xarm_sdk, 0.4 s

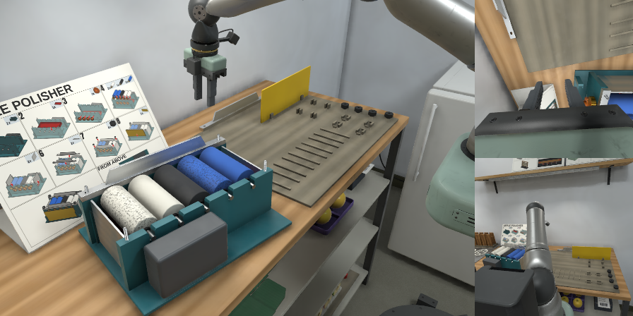R 699 233 1006, 7 0 -100, -99 14 -7, 40. Base. Camera 41 946 1408, 52 -68 -52, -79 -61 0
arm.set_servo_cartesian([698.8, 233.0, 1006.2, -175.9, 0.3, -98.0])
arm.set_gripper_position(307)
base.move(0.0, 0.0, 0.0)

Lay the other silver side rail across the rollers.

arm.set_servo_cartesian([741.2, 154.0, 984.8, -173.0, 0.3, -95.1])
base.move(0.0, 0.2, 0.0)
